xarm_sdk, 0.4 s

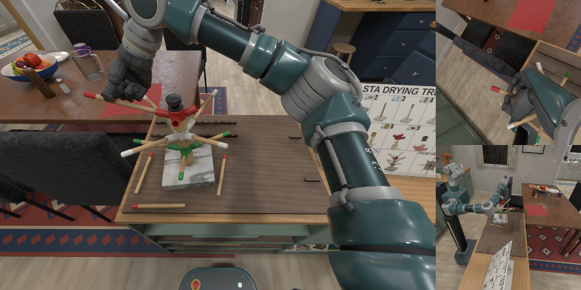R 440 244 309, -67 48 -57, 74 32 -60, 1, tips 18 34 106, 19 56 108, 6 45 65, -10 42 58, -22 41 52. Base. Head 0 50. Camera 131 -1 535, 64 0 -77, 0 -100 0
arm.set_servo_cartesian([440.4, 244.3, 308.8, -133.7, -34.5, 82.6])
arm.set_gripper_position(9)
arm.move_thumb(17.8, 34.3, 106.4)
arm.move_index(18.9, 55.8, 108.1)
arm.move_middle(6.2, 44.9, 64.6)
arm.move_ring(-10.3, 42.4, 57.8)
arm.move_little(-21.6, 41.3, 52.5)
base.move(0.0, 0.0, 0.0)
head.move(0.0, 50.0)

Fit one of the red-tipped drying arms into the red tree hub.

arm.set_servo_cartesian([441.2, 236.0, 305.5, -133.7, -34.1, 82.6])
arm.set_gripper_position(0)
arm.move_thumb(18.2, 37.8, 105.1)
arm.move_index(19.5, 51.7, 106.0)
arm.move_middle(6.3, 45.0, 64.7)
arm.move_ring(-10.5, 42.2, 57.0)
arm.move_little(-21.8, 41.1, 51.8)
head.move(-0.2, 50.0)
